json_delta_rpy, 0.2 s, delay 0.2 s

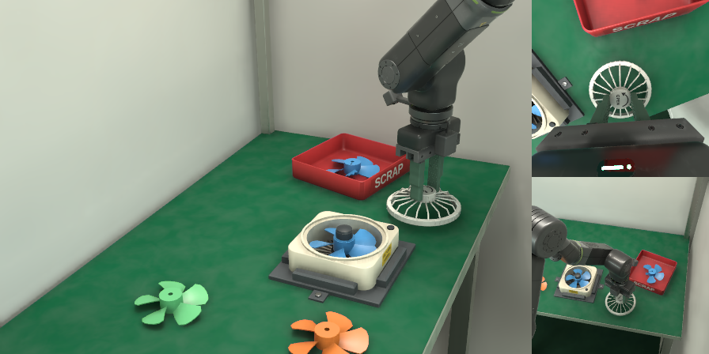R 462 -276 51, 1 0 -100, -37 -93 0, 36. Camera 189 752 584, 45 -78 -43, -88 -47 -5

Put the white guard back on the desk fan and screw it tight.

{"arm": {"position": {"x": 5.0, "y": 13.7, "z": 26.0}, "rotation": {"roll": -0.1, "pitch": 0.2, "yaw": 22.4}, "grip": 0.00}}
